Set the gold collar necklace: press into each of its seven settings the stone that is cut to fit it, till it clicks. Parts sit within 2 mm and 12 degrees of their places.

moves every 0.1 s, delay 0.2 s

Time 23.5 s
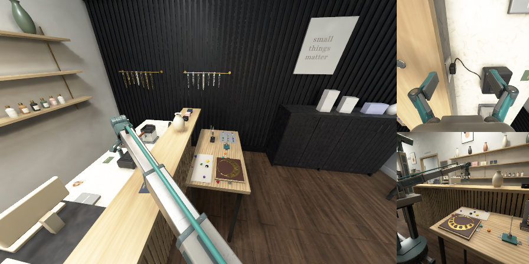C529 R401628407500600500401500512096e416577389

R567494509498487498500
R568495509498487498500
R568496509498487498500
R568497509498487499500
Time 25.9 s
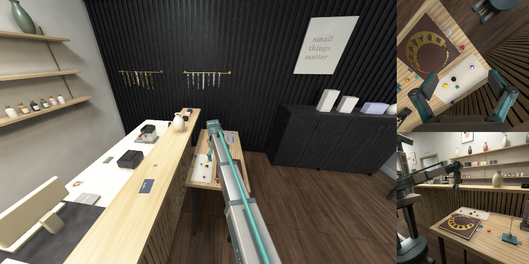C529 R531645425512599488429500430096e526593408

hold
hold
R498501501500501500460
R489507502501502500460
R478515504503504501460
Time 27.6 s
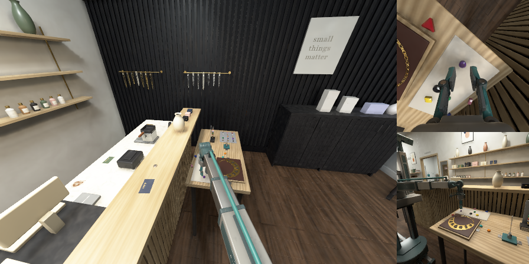C529 R512684428500600500415500448029e517627404

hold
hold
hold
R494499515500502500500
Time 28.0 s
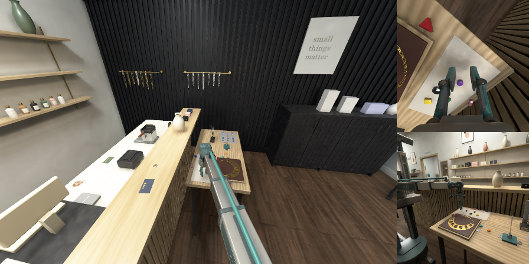C529 R512684428500600500415500448029e517628404

R489499529500503500500
R485500540500504500500
R486501538500504500500
R491501525500503500500
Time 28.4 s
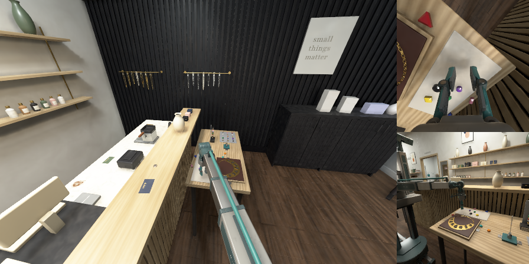C529 R510684432500600500414500449029e515628408

R495500512500502500500
hold
hold
hold
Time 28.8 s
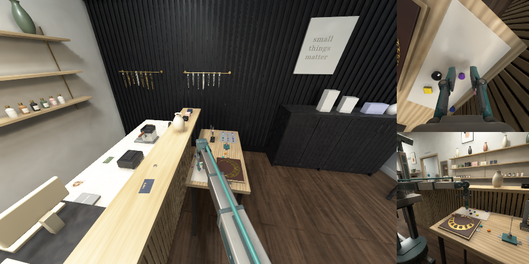C529 R506684442500600500412500453029e512628418

R495500515500506500500
R490500527500510500500
R490500527500510500500
hold
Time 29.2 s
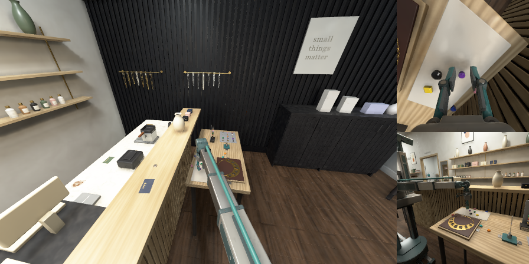C529 R506684445500600500410500456029e511628419

R498500504
hold
hold
R501507500500506500500
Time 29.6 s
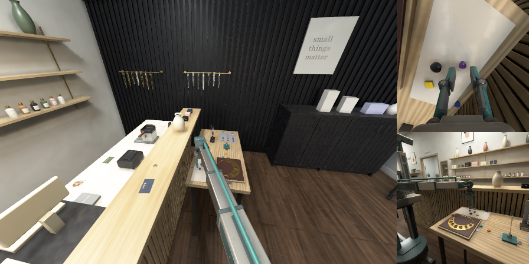C529 R503684450500600500407500462029e509628426

R501514499500510500500
R501518500500510500500
R501516500
hold
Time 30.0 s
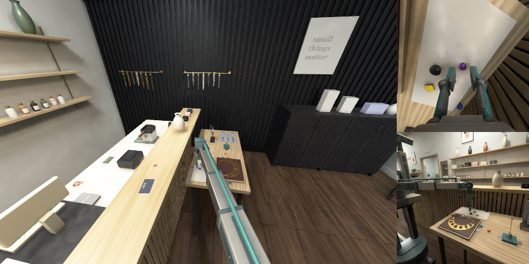C529 R504687450500600500405500469029e509629426

R500504500
hold
hold
R500500500
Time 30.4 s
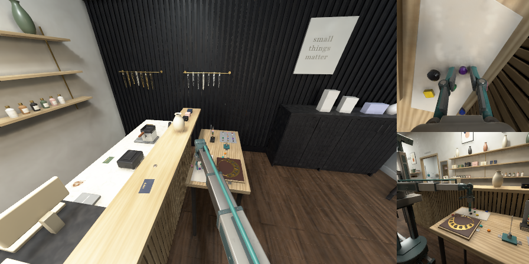C529 R504690450500600500404500472029e509633426

R500500500500500500470
hold
hold
hold
hold
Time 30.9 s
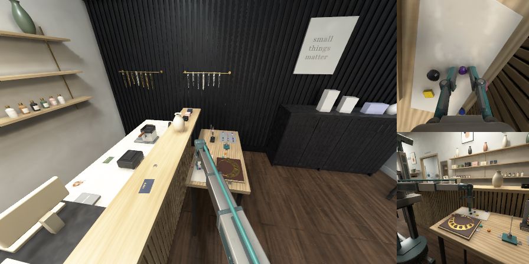C529 R504690450500600500404500472022e509633426

hold
hold
hold
R500489500
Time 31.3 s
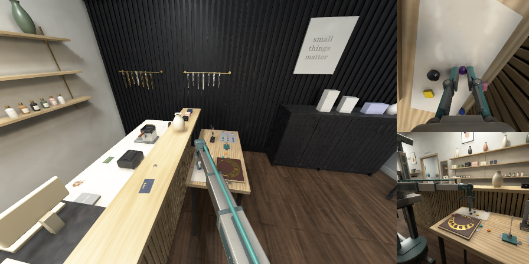C529 R504690450500600500404500472017e509633426

R501478500
R506469501500501500500
R513470504500502500500
R528478509500504500500
R543487514500504500500
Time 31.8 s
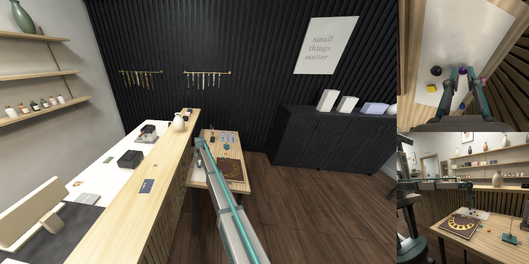C529 R504685450500600500404500472017e509628426

R556495518500505500500
R562498521500505500500
R564499522500505500500
R566499521500505499500
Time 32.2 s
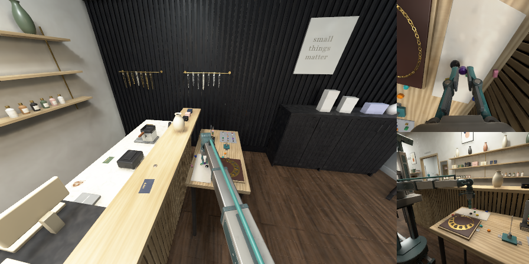C529 R517679454500600500403500476017e520623429

R566500521500505499500
R566501521500505499500
R565503521500505500500
R564504521500505500500
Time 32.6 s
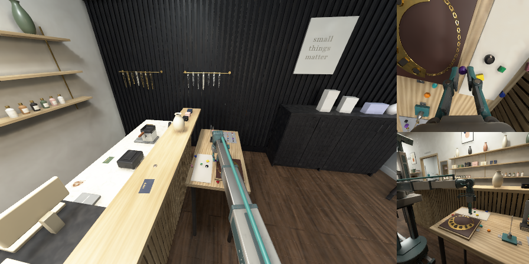C529 R539678462500600500402500482017e540622437

R554505518500504500500
R542506514
R524505508500502499500
hold
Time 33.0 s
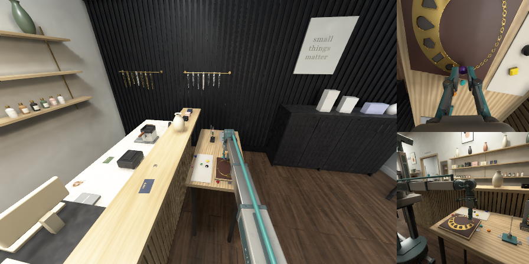C529 R560679469499600500401499488017e559623444

hold
hold
hold
R500505500
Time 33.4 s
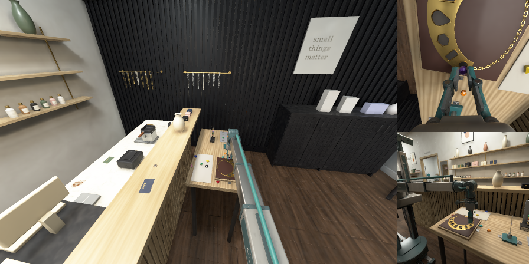C529 R567681471500600500401500490017e565624446

R500511500
R500513500
R500512500
R499509500
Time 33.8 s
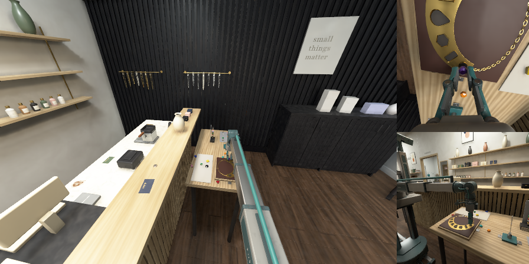C529 R567683471500600500401500490017e564626446

R499507500
R500505500
hold
hold
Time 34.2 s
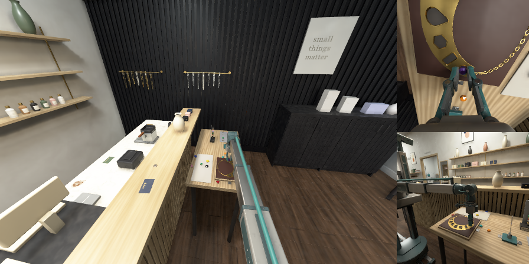C529 R566686471500600500401500490017e564629446

R500505500
R500507500
R500509500
R500510500
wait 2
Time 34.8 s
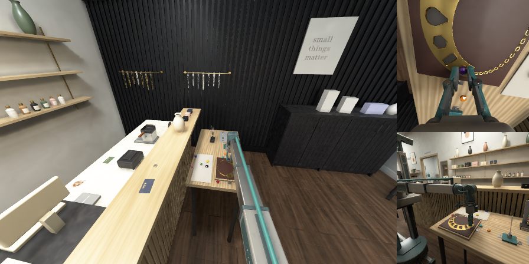C529 R566686471500600500401500490017e564629447

hold
R500504500
R500499500
R500497500
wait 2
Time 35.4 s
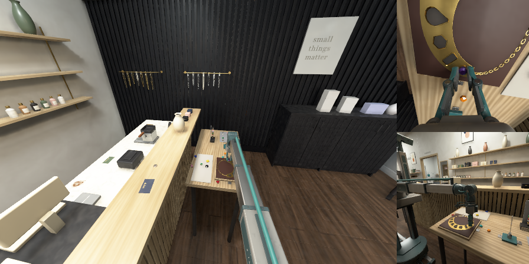C529 R566686471500600500401500490017e564629446

hold
hold
R500497500500499500510
hold
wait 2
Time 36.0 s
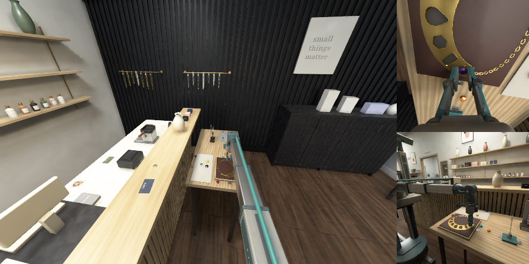C529 R566686471500600500401500489017e564629446

hold
hold
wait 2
R500489500
R500479502500500500505
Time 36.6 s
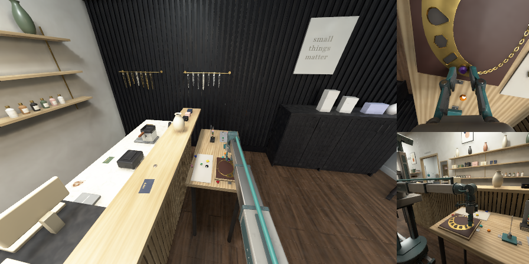C529 R566685471500600500401500489027e564629446

R499477516500498500500
R498485531500496500500
R497495546500493500500
R496501553500492500500
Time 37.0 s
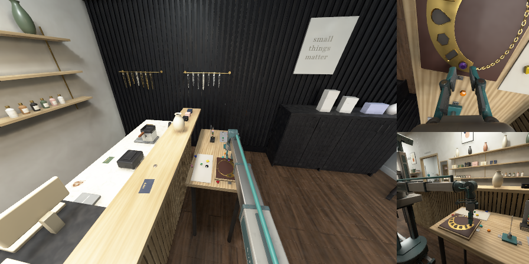C529 R566680472500600500401500488027e564624448

R496507555500490500500
R496512553500490500500
R497517543500491500500
R498517530501493500500
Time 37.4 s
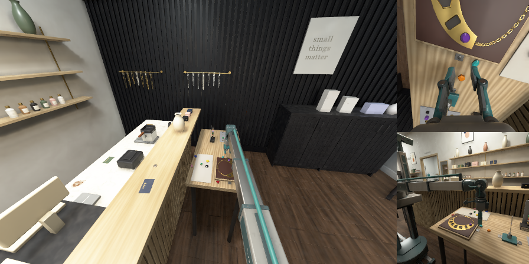C529 R565679489500600500402500480032e563623464

R499512516
hold
hold
hold
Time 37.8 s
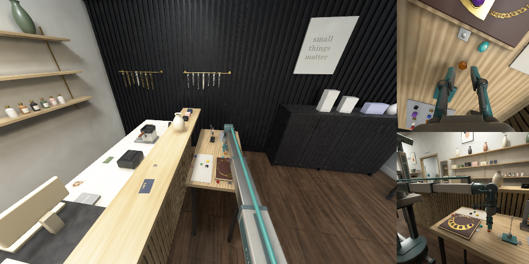C529 R564685501500600500404500471032e563628476

R500508499500502500500
R500515499500503500500
R500519499
R500516499
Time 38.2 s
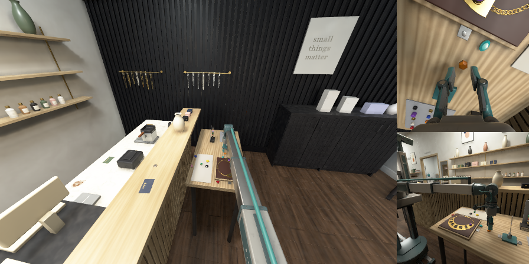C529 R564686501500600500404500471032e563629476

R500510499
R500504500
hold
hold
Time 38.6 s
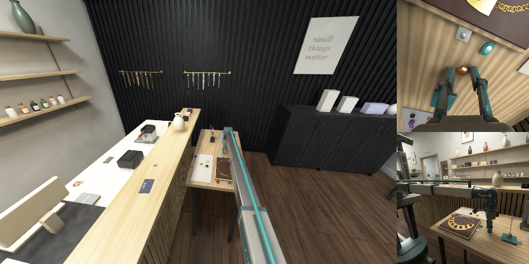C529 R564691501500600500404500473032e563634476

hold
R500500500500500500468
hold
hold
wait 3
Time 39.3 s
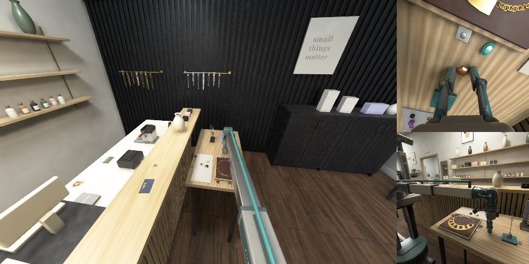C529 R564691501500600500404500473026e563634476

hold
hold
R500489500
R501478497500501500500
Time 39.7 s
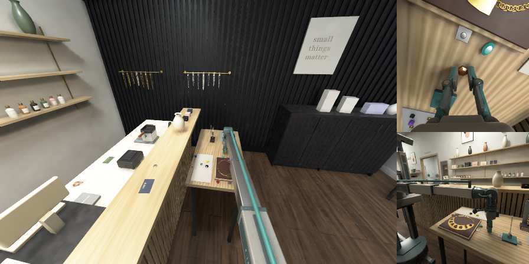C529 R564691501500600500404500473019e563634476

R504473484500505500500
R509476467500510500500
R514483452500516500500
R516486445500520500500
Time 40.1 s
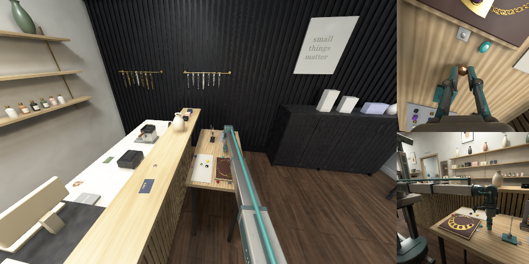C529 R565686500500600500403500474019e563629475

R517489441500522500500
R518492440499523500500
R518496440499523500500
R517499442499522500500
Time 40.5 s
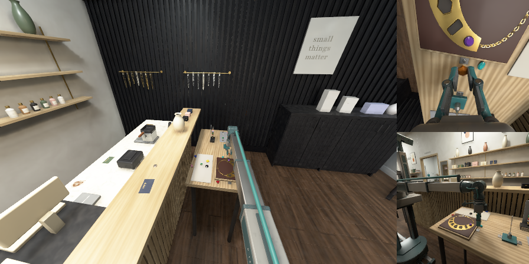C529 R570680482500600501400500495019e567624457

R514502450500519500500
R511504462500515500500
R506504478500510500500
hold
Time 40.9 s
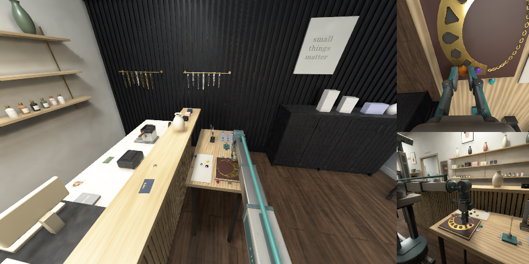C529 R576680463500600500402500522019e573623438

hold
hold
R501505500500499500500
R501510500
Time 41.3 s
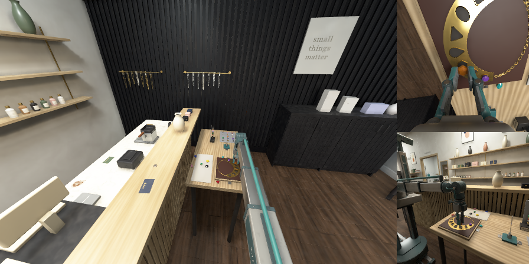C529 R577681457500600500405500530019e574624432

R501513500
R500512500500499500500
R500509500
R500507500
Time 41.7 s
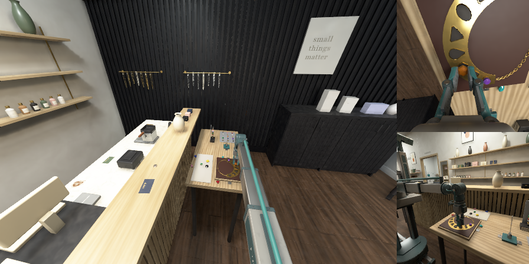C529 R578684457500600500404500529019e574627432

R500505500
hold
R500502500
hold
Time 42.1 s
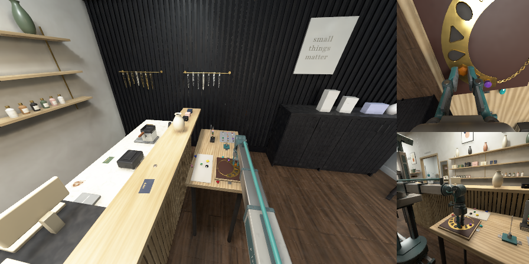C529 R578686457500600500404500529019e574629432

hold
R500504500
R500507500
R500509500
R500510500
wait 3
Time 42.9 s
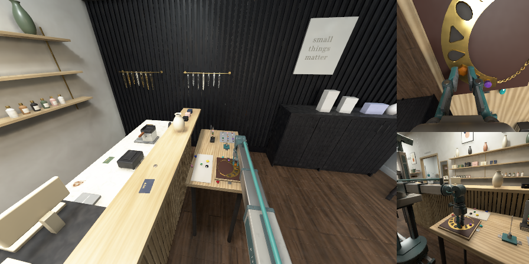C529 R578686457500600501404500529019e574629433

R500504500
R500499500
R500497500
hold
hold
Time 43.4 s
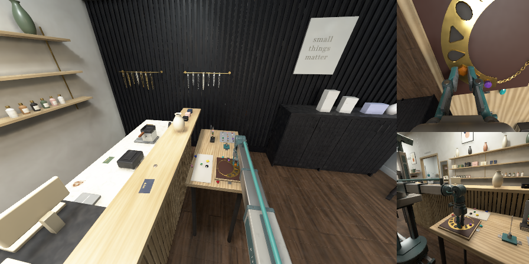C529 R577686457500600500404500529019e574629432

hold
hold
R500497500500500500510
R500497500500500500509
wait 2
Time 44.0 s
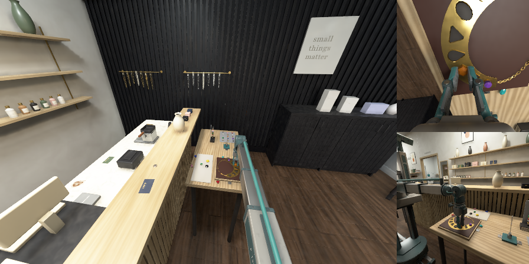C529 R577686457500600500404500529021e574629432

hold
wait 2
R500489500
R498479502
R489477515501500500500
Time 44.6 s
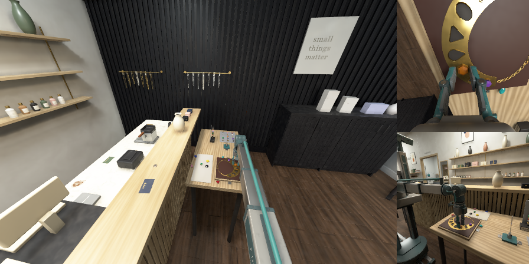C529 R577685457500600500404500529028e574628432

R479485531502500499500
R469495546503500499500
R464501553503500499500
R463506554504500499500
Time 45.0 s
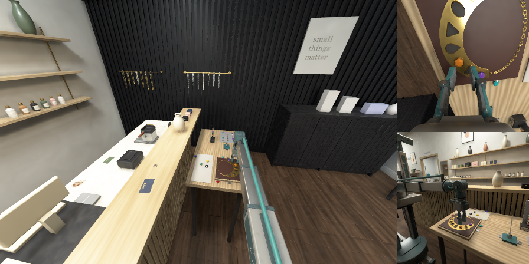C529 R575679461500600501404500529028e571623436

R464511552504500499500
R471516542504500499500
R478518531504500499500
R488513517
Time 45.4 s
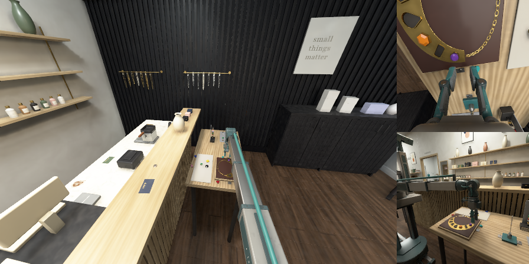C529 R562680479502600505404500529028e560624451

hold
hold
hold
R501508500
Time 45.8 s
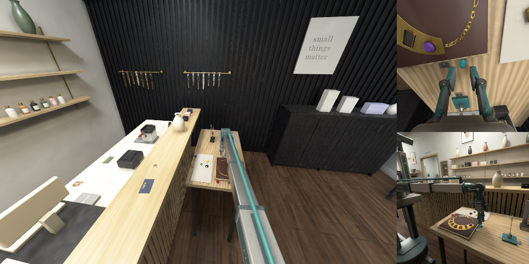C529 R556685487503600508404500529028e554628457

R502515501
R502519501
R501516502
R500510501
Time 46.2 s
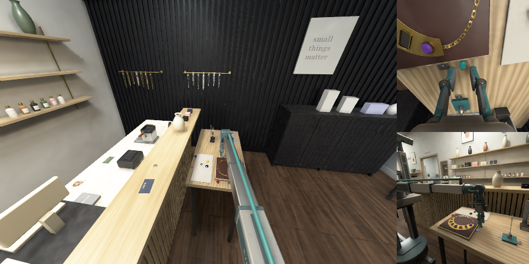C529 R557688487503600508404500529028e554630458

hold
hold
hold
R500500500500500500472
